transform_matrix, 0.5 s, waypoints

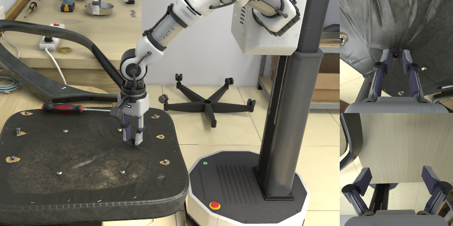R 680 -247 239, 0 0 -100, 0 -100 0, 96. L 521 520 108, 0 0 -100, 87 -50 0, 25. Camera 516 1561 767, -8 -87 -49, -100 6 5
right matrix: 1.000 -0.001 -0.002 0.680 -0.001 -1.000 -0.003 -0.247 -0.002 0.003 -1.000 0.239; gripper: 0.096
left matrix: 0.501 0.866 0.003 0.521 0.866 -0.501 0.002 0.520 0.003 0.002 -1.000 0.108; gripper: 0.025

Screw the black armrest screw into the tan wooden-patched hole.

right matrix: 1.000 -0.001 -0.001 0.680 -0.001 -1.000 -0.002 -0.248 -0.001 0.002 -1.000 0.239
left matrix: 0.501 0.866 0.001 0.520 0.866 -0.501 -0.001 0.520 0.000 0.001 -1.000 0.107; gripper: 0.008
